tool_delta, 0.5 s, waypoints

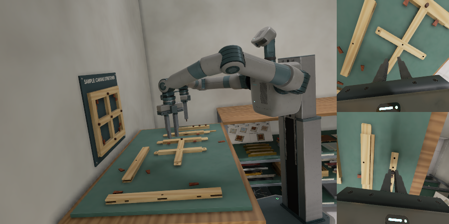R 88 363 1755, 0 100 0, 12 0 99, 12. L -16 340 1223, 0 100 0, 86 0 52, 33. Base. Camera 1314, -2 17 98, 99 12 0

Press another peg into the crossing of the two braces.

R500499500500499500488 L499499500500500500500 B515570499
